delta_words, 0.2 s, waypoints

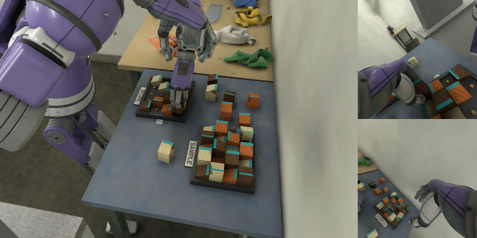R 11 321 505, 1 100 0, 100 -1 5, 51, tips 15 14 124, 24 80 126, 6 80 125, -10 40 66. L -8 650 738, 0 100 0, 19 0 98, 33, tips 15 -22 124, 23 -70 126, 6 -70 125, -10 -43 56. Base. Camera 730, -1 71 70, 100 1 0

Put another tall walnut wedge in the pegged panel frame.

R right 0 close 1i500500500r500500499 L down 6 close 15t501480495i499510498m499510497r500500500 B500500500
